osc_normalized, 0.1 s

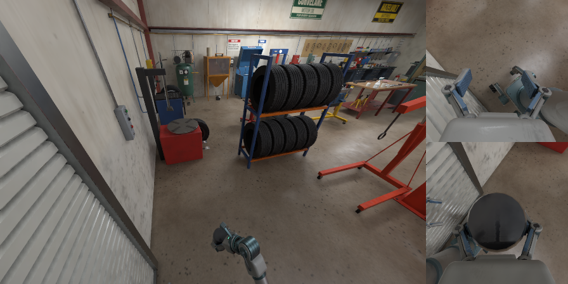R 382 -99 1027, 53 46 -71, 65 -76 0, 79. L 250 136 836, 55 -46 -70, -64 -77 0, 96. Base. Head -10 35. Camera 67 -13 1870, 81 -14 -57, -17 -98 0

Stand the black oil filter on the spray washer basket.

[0.000, -0.002, 0.000, 0.000, 0.000, 0.000, -0.44, 0.000, 0.000, 0.000, 0.000, 0.000, 0.000, -1.00, 0.181, -0.038, -0.027, 0.000, 0.000]
